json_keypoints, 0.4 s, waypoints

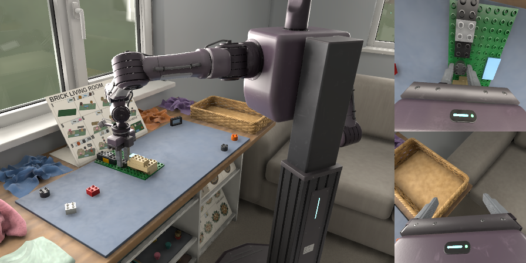R 450 -316 157, 65 -18 -74, -26 -96 1, 110. L 358 502 38, 0 0 -100, 57 -82 0, 30. Base. Camera -782 768 683, 81 -42 -41, -45 -89 3
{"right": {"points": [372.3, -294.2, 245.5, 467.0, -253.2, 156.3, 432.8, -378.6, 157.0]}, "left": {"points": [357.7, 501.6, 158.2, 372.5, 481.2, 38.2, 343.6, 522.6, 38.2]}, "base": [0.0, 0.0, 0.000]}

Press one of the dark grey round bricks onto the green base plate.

{"right": {"points": [373.4, -292.0, 246.4, 467.6, -252.0, 156.1, 433.2, -377.3, 158.1]}, "left": {"points": [357.9, 503.3, 158.9, 375.8, 476.8, 39.0, 339.8, 528.4, 38.8]}, "base": [-0.3, 0.4, 0.000]}
